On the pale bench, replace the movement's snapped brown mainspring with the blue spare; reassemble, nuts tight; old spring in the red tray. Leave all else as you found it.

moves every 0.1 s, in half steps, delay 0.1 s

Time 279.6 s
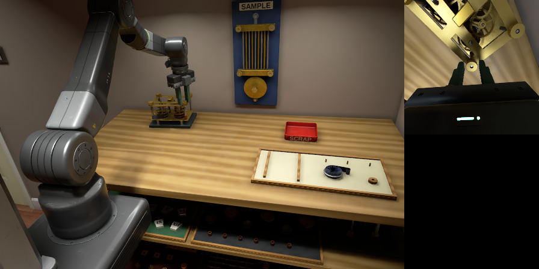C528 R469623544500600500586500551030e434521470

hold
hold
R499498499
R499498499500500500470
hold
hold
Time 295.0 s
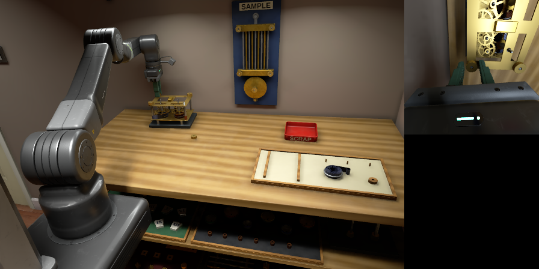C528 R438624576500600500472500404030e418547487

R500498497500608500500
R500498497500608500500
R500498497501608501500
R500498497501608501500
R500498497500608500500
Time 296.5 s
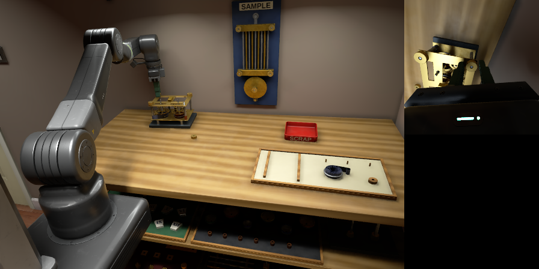C528 R438624576500600500501500600030e418547487

hold
hold
R500500497500500500470
hold
hold
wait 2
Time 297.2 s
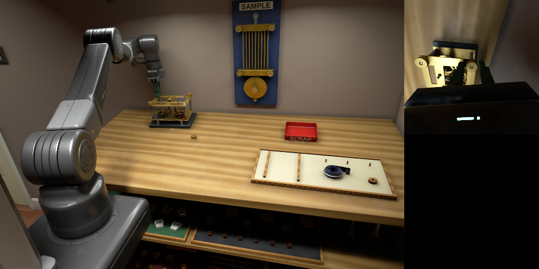C528 R437624576500600500503500600030e417547487

hold
hold
hold
R501496499500476500500
R501496499500434500500
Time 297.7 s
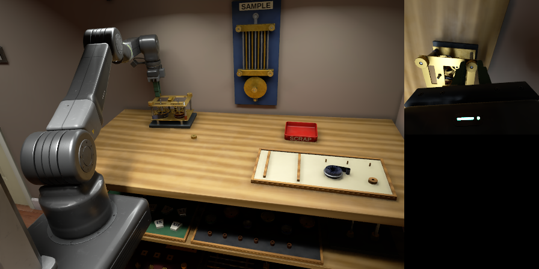C528 R437624576500600500496500600023e417547487

R501496499500402500500
R501496499500392500500
R501496499500392500500
R501496499500392500500
R501496499500390500500
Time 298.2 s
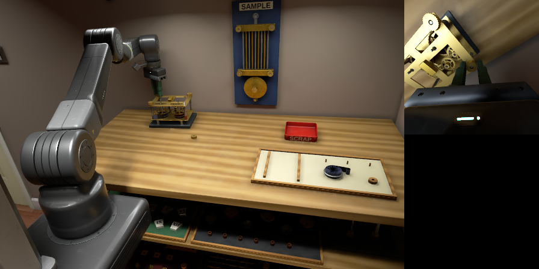C528 R438624576500600500417500555023e418547487

R501496499500390500500
R501496499500392500500
R501496499500392500500
R501496499500390500500
R501496499501390499500
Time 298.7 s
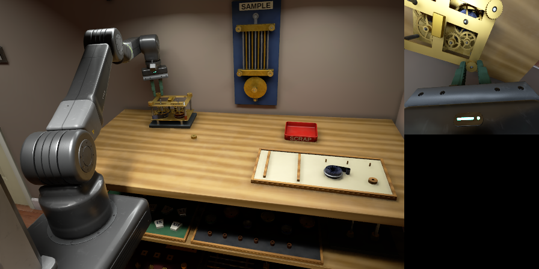C528 R438624576500600500409500459023e418547487

R501496499500392500500
R500496497500392500500
R500496497500392500500
R500496497500392500500
R500496497500392500500
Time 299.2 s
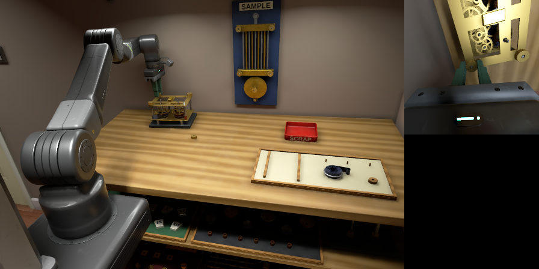C528 R438624576500600500486500401023e417547487

R500496497500392500500
R500496497500416500500
R500496497500460500500
R500498497500490500500
hold
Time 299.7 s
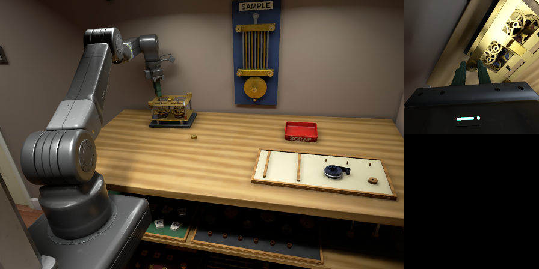C528 R438624576501600500542500409023e417547487

hold
R500498497500500500510
R500498497500500500508
hold
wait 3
R500498497500524500500
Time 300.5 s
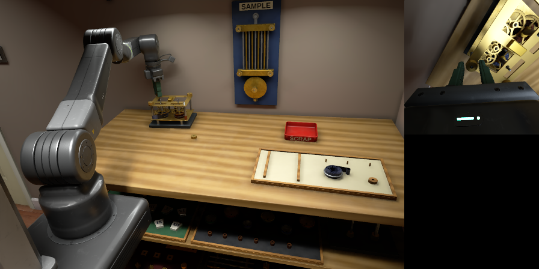C528 R438624576501600500542500409031e417547487

R500498497500566500500
R500498497501596501500
R501498499501606501500
R503496497500608500500
R501498496500608500500
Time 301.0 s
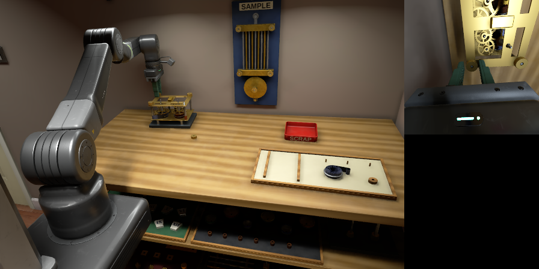C528 R438624576500600500463500407031e418547487

R500498497500608500500
R500498497500608500500
R500500497500608500500
R500498497500608500500
R500496497500608500500
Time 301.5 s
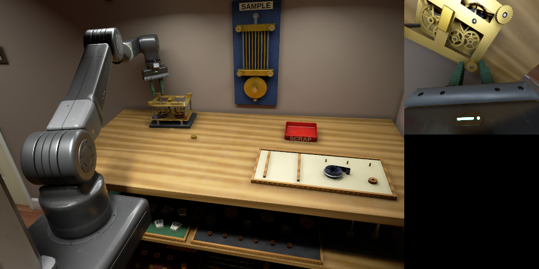C528 R438624576500600500402500481031e418547487

R500498497500608500500
R500498497501608499500
R501498499501608499500
R500498497501606501500
R500500497501606501500
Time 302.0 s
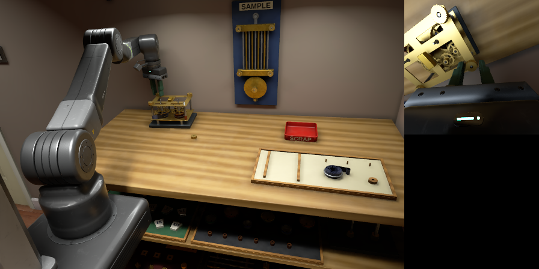C528 R438624576500600500431500572031e417547487

R500498497500608500500
R500498497500608500500
R501498499500584500500
R501496499500542500500
hold
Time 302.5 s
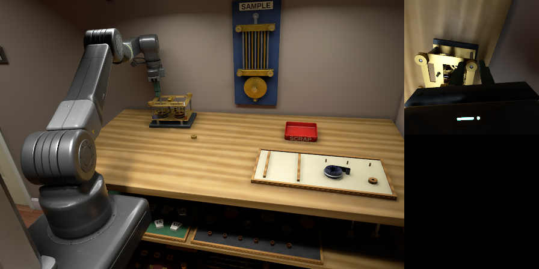C528 R438624576500600499502501600031e418548487

R500498497
hold
R500498497503500500470
hold
R501498496500500500500
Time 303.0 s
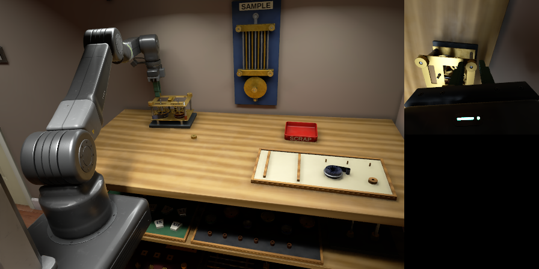C528 R438624576500600501503499600023e417546487

hold
hold
hold
R500498497500476500500
R500498497500432500500
R500498497500402500500
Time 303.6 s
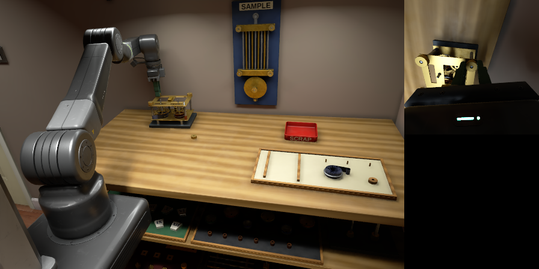C528 R438624576500600500489500599022e417547487

R500498497500394500500
R501498499500394500500
R501498499500392500500
R501498499500392500500
R501498499499392499500
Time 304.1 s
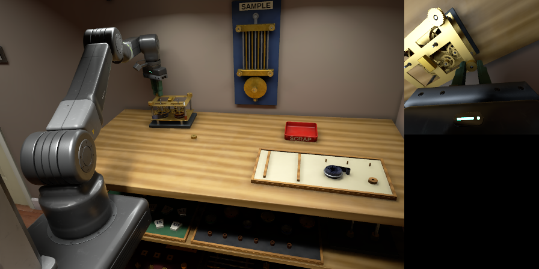C528 R438624576500600500411500546022e418547487

R501498499500392500500
R500498497500392500500
R500498497501392499500
R500498497500392500500
R500498497500392500500
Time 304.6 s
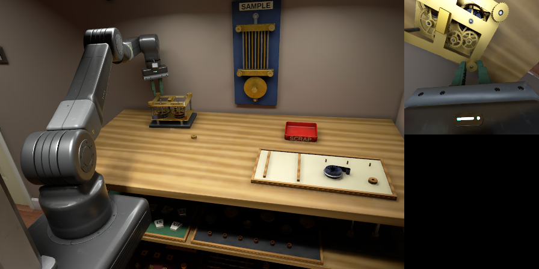C528 R438624576500600500413500450022e418547487

R500498497500392500500
R500498497500392500500
R500498497500392500500
R500498497500392500500
R500498497500392500500
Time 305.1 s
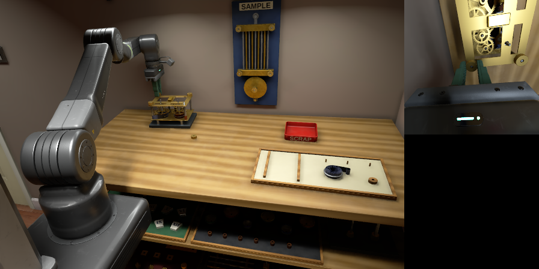C528 R438624576500600500496500400022e418547487

R500498497500416500500
R500498497500460500500
R500498497500490500500
hold
hold
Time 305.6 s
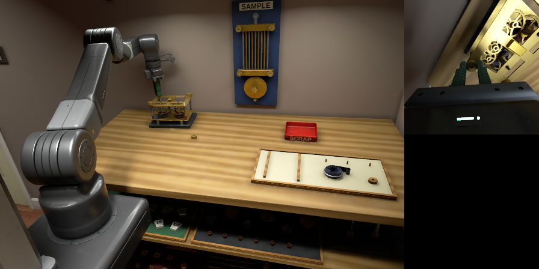C528 R438624576500600500542500409022e418547487

R500498497500500500510
R500498497500500500508
hold
hold
R501498499500524500500
R501498499500566500500
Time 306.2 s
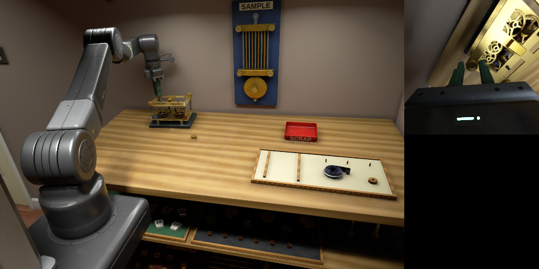C528 R438624576500600500536500407030e417547487

R500500497500596500500
R500498497500606500500
R500498497500608500500
R501498496500608500500
R501498496501608499500
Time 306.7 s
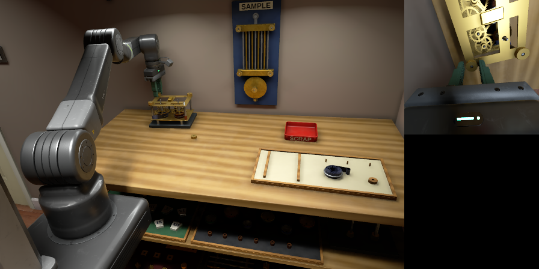C528 R438624576500600500445500416030e418547487

R501496499501608499500
R500498497501608501500
R500500497501608501500
R500498497500608500500
R500498497500608500500
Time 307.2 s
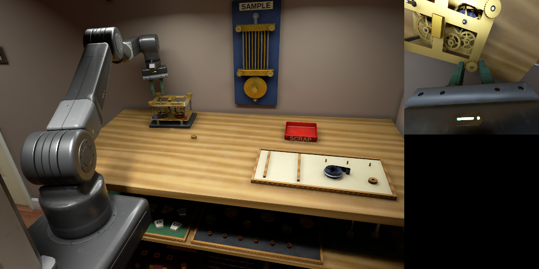C528 R438624576500600500400500501030e417547487

R500498497500608500500
R500498497500608500500
R500498497500608500500
R501498499501608501500
R501498499501606501500
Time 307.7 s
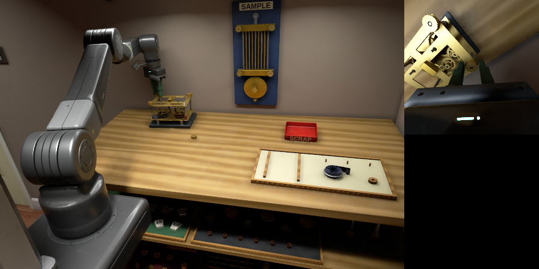C528 R438624576500600500447500585030e417547487

R500498497500606500500
R500498497500584500500
R500498497501542499500
hold
hold
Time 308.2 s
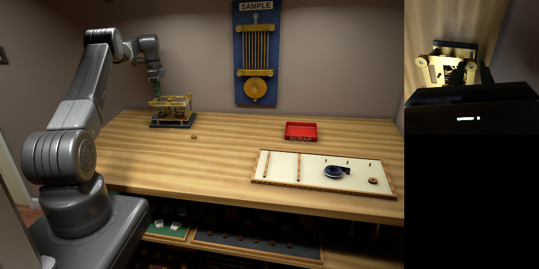C528 R438624576501600500503500600030e417547487

hold
R500498497500500500470
hold
hold
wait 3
R501498499500476500500
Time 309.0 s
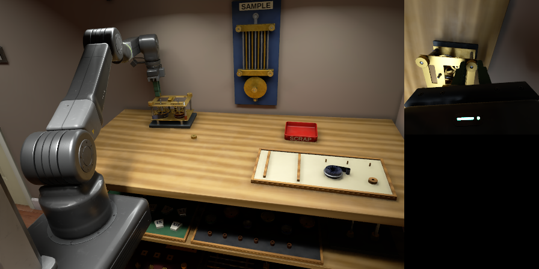C528 R437624576501600500503500600022e417547487

R501498499500434500500
R501498499500404500500
R501498499500392500500
R501498499500390500500
R501498499500392500500
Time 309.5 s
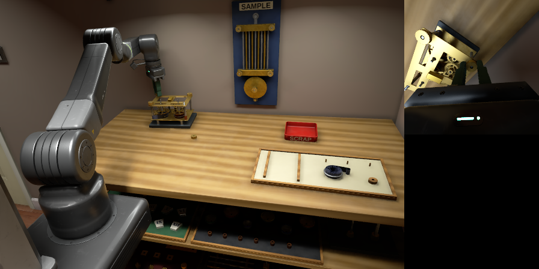C528 R437624576500600500436500577022e417547487

R501498499500392500500
R501498499500392500500
R501498499500390500500
R501498499500390500500
R501498499500392500500
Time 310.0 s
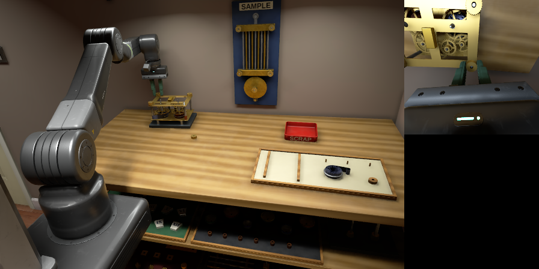C528 R438624576500600500401500488022e418547487

R501498499500392500500
R501498499500392500500
R500498497500392500500
R500498497500392500500
R500498497500392500500
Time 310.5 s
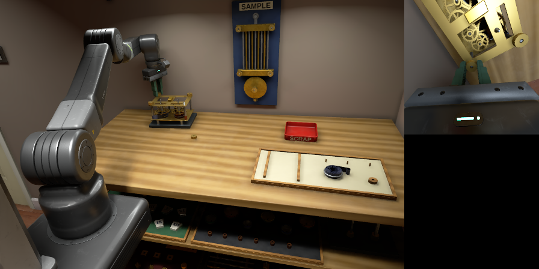C528 R438624576500600500457500410022e418547487

R500498497500392500500
R500498497500392500500
R500498497500416500500
R500498497500458500500
hold
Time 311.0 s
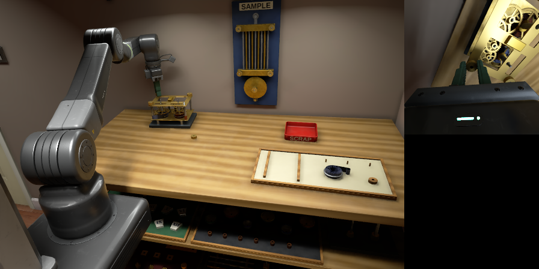C528 R438624576500600500541500409022e418547487

hold
R500498497500500500510
R500498497500500500508
hold
hold
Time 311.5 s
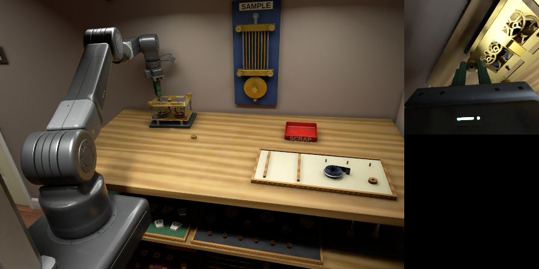C528 R438624576500600500543500410030e418547487

R500498497500508500500
R500498497500546500500
R500498497500584500500
R501498499500604500500
R501498499500608500500
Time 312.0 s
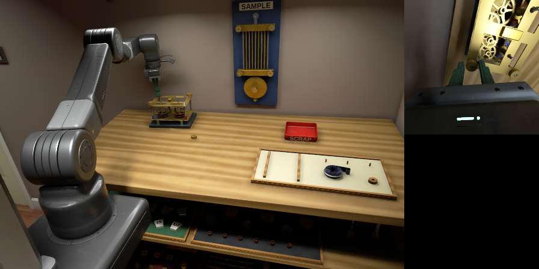C528 R438624576500600500492500400030e417547487

R500498497501608499500
R500498497501608499500
R500498497501608501500
R501498496501606501500
R501498496500606500500
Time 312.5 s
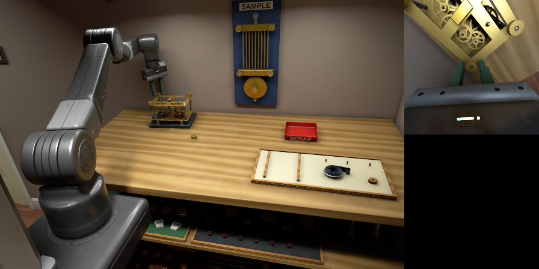C528 R438624576500600500412500453030e418547487

R500498497500608500500
R500500497500608500500
R500498497500608500500
R500498497500608500500
R501498499501608501500
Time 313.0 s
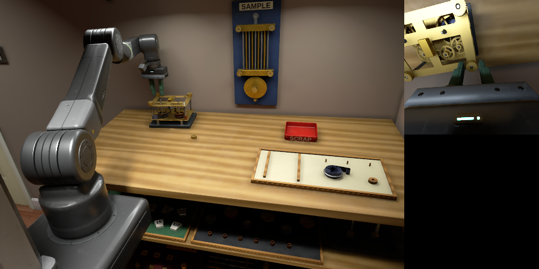C528 R438624576500600500413501549030e417547487

R501498499501608501500
R500498497500608500500
R500498497500608500500
R500498497501600499500
R500498497501562499500
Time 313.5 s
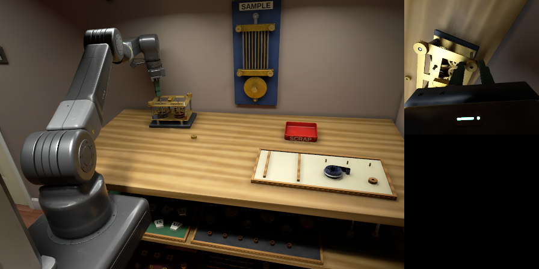C528 R438624576500600500492500600030e417547487

R500498497500522500500
hold
hold
R500498497500500500470
hold
hold
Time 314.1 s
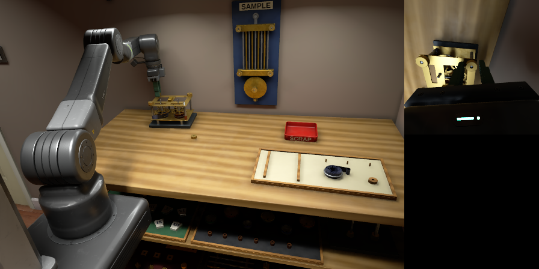C528 R438624576500600500502500600023e417547487

hold
R500498497501492501500
R500498497501456501500
R501498499500416500500
R501498499500396500500
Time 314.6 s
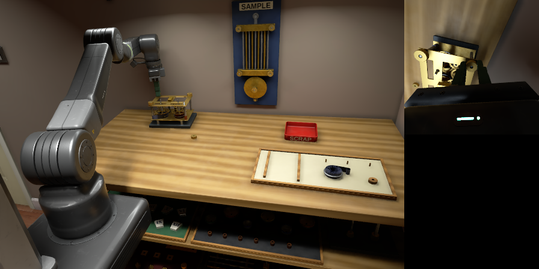C528 R438624576500600500471500596022e418547487

R501498499500392500500
R500498497500392500500
R500498497500392500500
R500498497500392500500
R500498497500392500500
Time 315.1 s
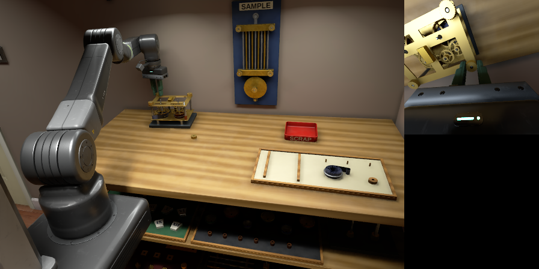C528 R438624576500600500404500527022e418547487

R501498499500394500500
R501498499500394500500
R500498497500392500500
R500498497500392500500
R500498497500392500500
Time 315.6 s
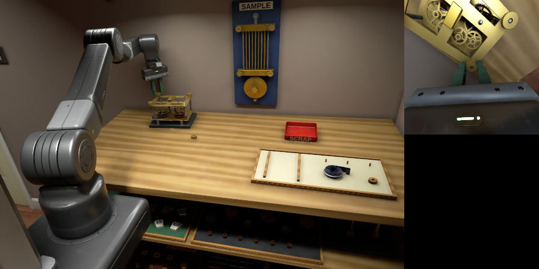C528 R438624576500600500425500434022e418547487

R500498497500392500500
R500498497500392500500
R500498497500392500500
R500498497500392500500
R500498497500400500500
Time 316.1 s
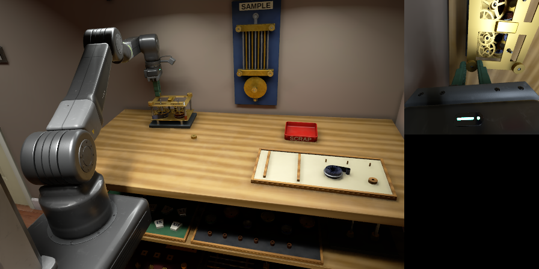C528 R438624576500600500515500401022e417547487

R500498497500436500500
R500498497500476500500
hold
hold
R500498497500500500510
R500498497500500500508
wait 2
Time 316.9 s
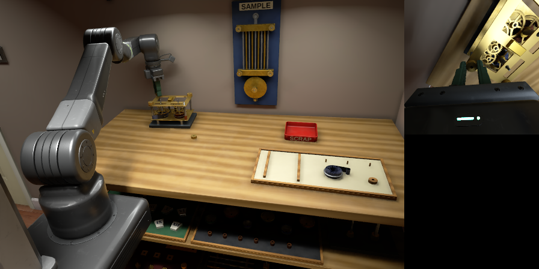C528 R438624576500600500543500409022e417547487

hold
hold
R501498499500508500500
R501498499500544500500
R500498497500584500500
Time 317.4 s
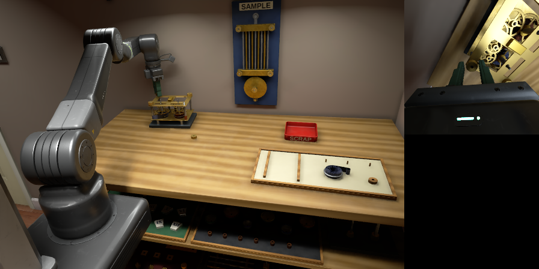C528 R438624576500600500530500405030e417547487

R500496497500604500500
R500496497500608500500
R500498497503608500500
R500500497503608500500
R501498496500608500500
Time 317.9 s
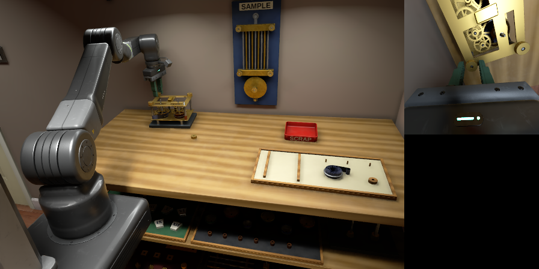C528 R437624576500600501437501422030e417546486

R503498497499608501500
R501498499500608500500
R500498497500608500500
R500498497500606500500
R500498497500606500500
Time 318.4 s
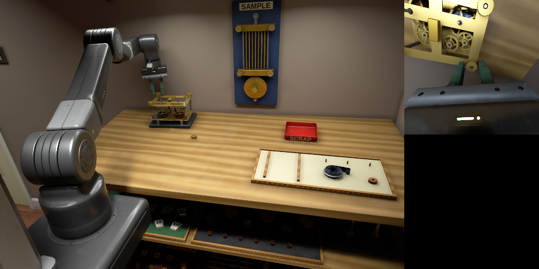C528 R438624576500600500401500511030e417547487

R500498497501608501500
R500498497503608500500
R500498497501608499500
R500498497500608500500
R500498497500608500500
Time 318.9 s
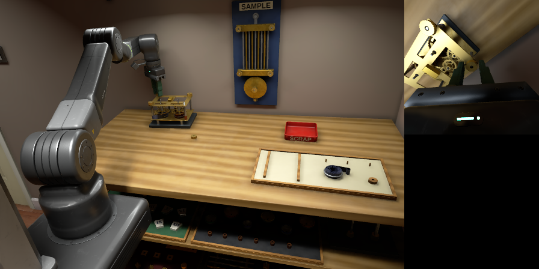C528 R437624576501600500456500590030e417547487

R501498496500600500500
R500498497501562501500
R501498499501524501500
hold
hold
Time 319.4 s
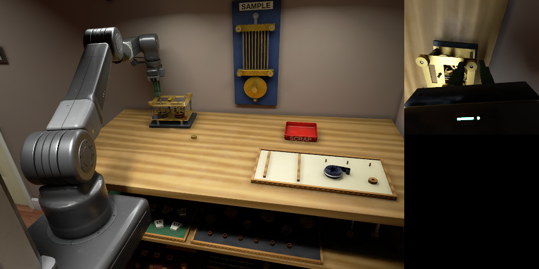C528 R438624576500600500503500600030e418547487

R500498497500498500470
hold
hold
hold
hold
hold
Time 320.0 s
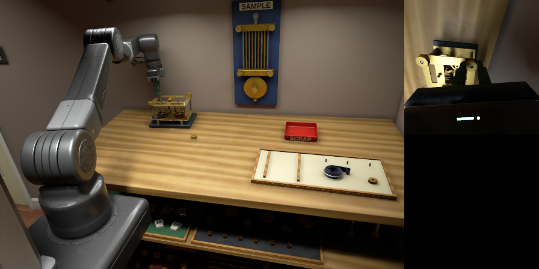C528 R438624576500600500502500600022e418547487

R500498497500494500500
R500498497500456500500
R500498497500416500500
R500498497500396500500
R500498497500392500500
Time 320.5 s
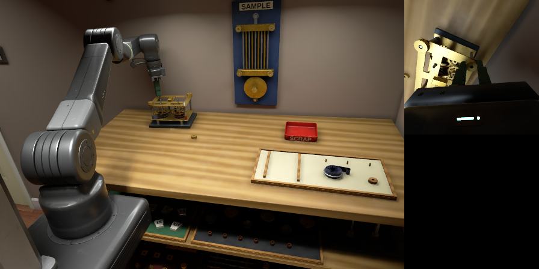C528 R438624576500600500453500588022e418547487

R500498497500392500500
R500498497500392500500
R500498497500392500500
R500498497500392500500
R500498497500392500500
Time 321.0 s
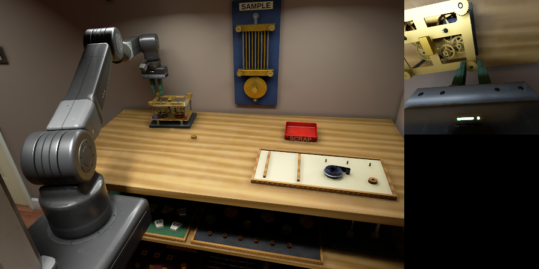C528 R438624576500600500400500507022e418547487

R500498497500392500500
R500498497500392500500
R500498497500394500500
R500498497500394500500
R500498497500392500500
